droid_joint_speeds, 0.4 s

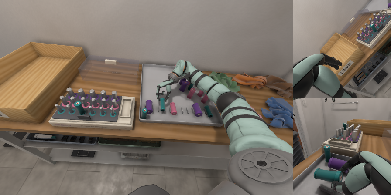R joints 51 62 -32 62 -97 121 97, 481 -330 857, -61 32 -73, 46 89 0, 12, tips 13 22 104, 13 56 105, 5 37 58. L joints -24 102 57 99 142 -87 11, 439 431 1094, 0 0 -100, -87 50 0, 81, tips 13 10 103, 18 -89 104, 3 -90 105. Torso joints 182. Base. Head -27 37. Camera 177 -39 1298, 58 -36 -73, -44 -89 9

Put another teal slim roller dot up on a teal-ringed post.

[0.25, 0.20, 0.13, 0.26, 0.05, 0.23, 0.35, 1.00, 0.001, 0.012, -0.002, 0.000, -0.011, -0.002, 0.000, 0.000, -0.004, 0.00, 0.00, 0.00, 0.00, 0.00, 0.00, 0.00, 0.00, 0.000, 0.000, 0.000, 0.000, 0.000, 0.000, 0.000, 0.000, 0.000, -0.001, 0.000, 0.000, 0.000, 0.00, 0.00]
